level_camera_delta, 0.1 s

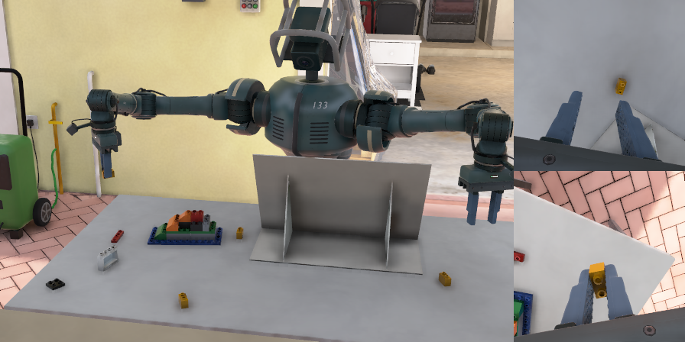R -425 609 1732, 0 100 1, -45 -1 89, 15. L 502 565 1311, -1 100 0, -98 -1 -20, 40. Base. Camera 737, 0 33 94, 100 -1 0

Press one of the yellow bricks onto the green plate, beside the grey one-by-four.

R511500494500502500485 L500500500 B500500500
